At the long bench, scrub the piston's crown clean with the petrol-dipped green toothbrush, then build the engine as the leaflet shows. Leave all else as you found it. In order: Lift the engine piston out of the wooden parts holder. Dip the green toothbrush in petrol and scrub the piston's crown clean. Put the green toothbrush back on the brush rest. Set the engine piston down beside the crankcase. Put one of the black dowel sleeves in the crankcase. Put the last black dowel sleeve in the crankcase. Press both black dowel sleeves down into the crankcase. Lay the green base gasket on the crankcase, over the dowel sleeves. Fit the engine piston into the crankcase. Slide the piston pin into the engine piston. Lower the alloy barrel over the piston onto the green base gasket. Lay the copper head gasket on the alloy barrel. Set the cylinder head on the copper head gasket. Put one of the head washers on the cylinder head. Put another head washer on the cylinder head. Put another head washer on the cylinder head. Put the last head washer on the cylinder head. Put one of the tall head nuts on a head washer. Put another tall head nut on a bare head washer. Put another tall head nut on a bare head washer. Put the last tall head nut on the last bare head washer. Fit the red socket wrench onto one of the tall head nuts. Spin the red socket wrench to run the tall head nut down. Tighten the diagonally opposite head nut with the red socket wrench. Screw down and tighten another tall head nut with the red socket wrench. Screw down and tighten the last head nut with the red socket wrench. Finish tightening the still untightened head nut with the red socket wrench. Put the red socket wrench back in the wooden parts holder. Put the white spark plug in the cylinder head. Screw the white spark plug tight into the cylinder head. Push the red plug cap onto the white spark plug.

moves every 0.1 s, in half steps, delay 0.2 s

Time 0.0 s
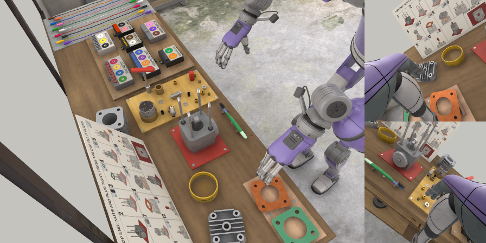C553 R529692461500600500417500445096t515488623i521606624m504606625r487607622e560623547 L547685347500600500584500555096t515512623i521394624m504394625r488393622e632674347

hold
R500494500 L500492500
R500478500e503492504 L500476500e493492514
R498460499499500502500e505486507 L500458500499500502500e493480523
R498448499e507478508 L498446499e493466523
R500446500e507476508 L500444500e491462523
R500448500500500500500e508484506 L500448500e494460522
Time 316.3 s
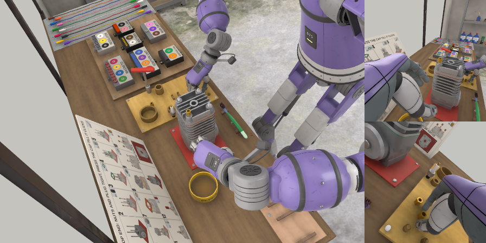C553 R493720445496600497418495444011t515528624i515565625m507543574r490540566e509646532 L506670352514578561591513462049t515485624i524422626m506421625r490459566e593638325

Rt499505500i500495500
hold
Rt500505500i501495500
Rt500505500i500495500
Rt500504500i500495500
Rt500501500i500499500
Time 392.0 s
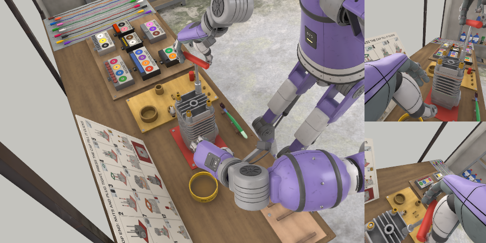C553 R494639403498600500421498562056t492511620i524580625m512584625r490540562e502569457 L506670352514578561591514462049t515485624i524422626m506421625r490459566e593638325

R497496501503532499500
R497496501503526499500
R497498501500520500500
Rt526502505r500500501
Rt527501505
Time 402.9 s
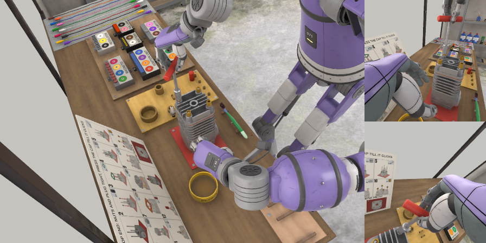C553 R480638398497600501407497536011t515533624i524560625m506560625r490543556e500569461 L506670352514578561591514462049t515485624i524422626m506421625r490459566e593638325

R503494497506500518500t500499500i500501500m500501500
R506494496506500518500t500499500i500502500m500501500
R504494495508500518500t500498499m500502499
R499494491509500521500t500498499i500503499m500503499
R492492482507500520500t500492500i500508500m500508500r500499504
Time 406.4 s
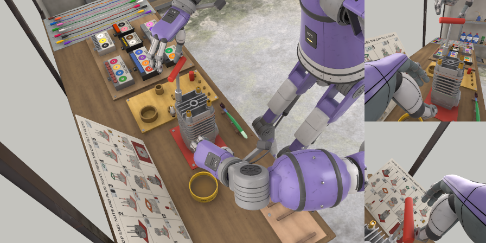C553 R480635398481595475442469425056t515512624i524583626m507583625r490541566e493578500 L506670352514578561591514462049t515485624i524422626m506421625r490459566e593638325

R483502426501466498500
R452502454501466498500
R434500486500466500500e496506498
R443498522497470501500e495516528
R459498546497472501500e488542556
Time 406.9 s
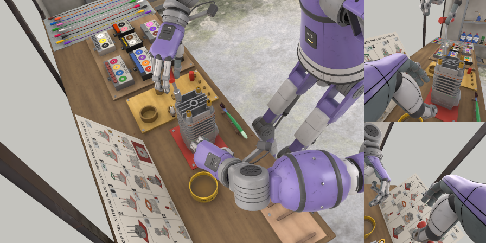C553 R476636383490595472468470410058t516510624i524583626m507583625r490541566e492577491 L506670352514578560591514462049t515485624i524422626m506421625r490459566e593638325

R490500561500470500500t499501501e484570576
R526502567500468500500e493568579
R558502552500466500500e501548561
R580500520500464500500e500526526
R579500481500464500500
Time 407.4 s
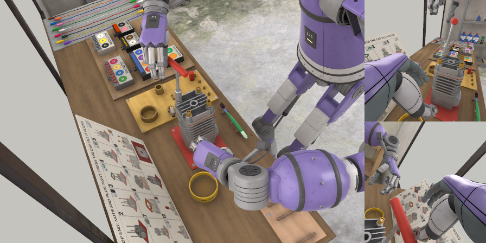C553 R477636397499595469494469405056t514512625i524583626m507583625r490541566e490590508 L506670352514578561591513462049t515485624i524422626m506421625r490459566e593638325

R560502445502464501500t501499499
R523502429502466501500
R483502430500466500500
R453500457498466499500
R436500493498466499500t500502500e489544448
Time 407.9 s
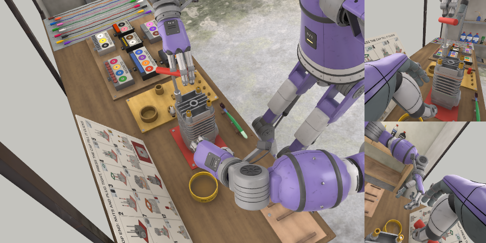C553 R488636385508595471525470408058t515509624i524583626m507583625r490541566e485598494 L506670352514578560591513462049t515485624i524422626m506421625r490459566e593638325

R441500532500466500500e495530476
R465502563500466500500e499522508
R498506577500466500500e500518530
R538498570499466502500t499499500e503506540
R566502545502466501500e502504522
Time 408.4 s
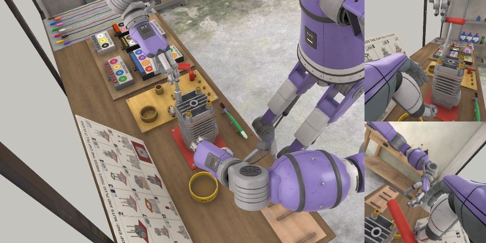C553 R478636394518595474552468421055t515512624i524583626m507583625r490541566e483606490 L506669352514578560591514462049t515485624i524422626m506421625r490459566e593638325

R579500507502466501500t500498500e498502488
R568500472500468500500e496500457
R544502451501470498500e496500427
R518500447501474498500
R497498455500480500500
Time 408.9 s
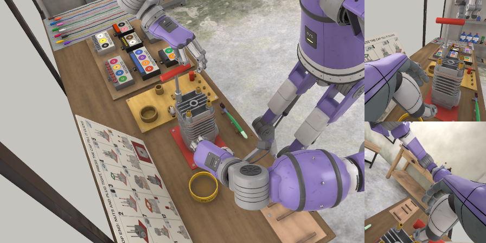C553 R495636395525595481574469441058t515510624i524583626m507583625r490541566e483607485 L506670352514578561591513462049t515485624i524422626m506421625r490459566e593639325

R492500473500488500500t500501501
R496500490
Rt500501500
hold
hold
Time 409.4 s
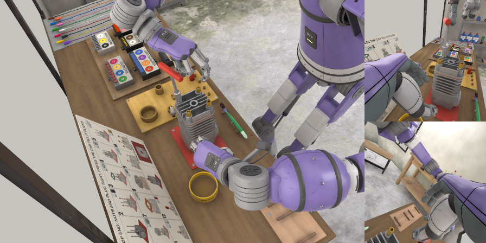C553 R494636388527595484580469448057t515511625i524583626m507583625r490541566e483607474 L506670352514578560591513462049t515485624i524422626m506421625r490459566e593638325

R498484499m500499500
R496468500501498503500e502496490
R485468509502484510500
R472486516504468517500
R459498522508454523500
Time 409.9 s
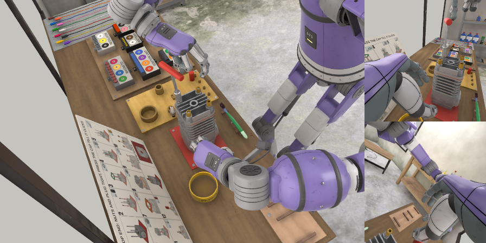C553 R493631389524596485583472452056t515511624i524583626m507582625r490541566e484606471 L506670352514578560591514462049t515485624i524422626m506421625r490459566e593638325

R453506526510446528500
R455508529508448527500e523464438
R464508524508456523500
R473516519506468518500
R485528509502482510500
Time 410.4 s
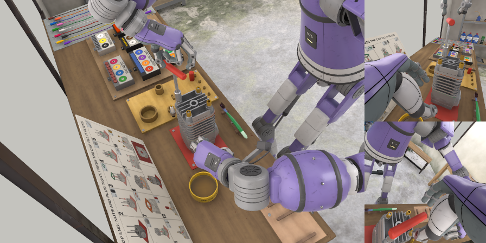C553 R481632396506600498599494491056t515511624i524583626m507582625r490541566e489599456 L506669352514578560591514462049t515485624i524422626m506421625r490459566e593638325

R491534505502492505500
R497532501
R500520500
hold
hold
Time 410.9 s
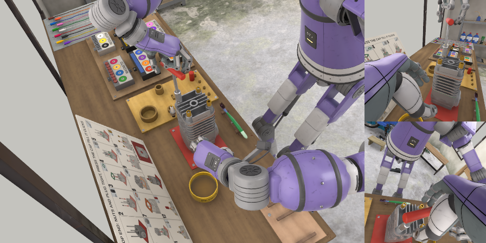C553 R479640398502600501600498500056t515511624i524583626m507582625r490541566e489602455 L506670352514578561591513462049t515485624i524422626m506421625r490459566e593638325

hold
R502500501500508500500
R503500503500518500500
R507500505500532500500
R510500506500544500500e480498563
R508500506498554499500e481494577
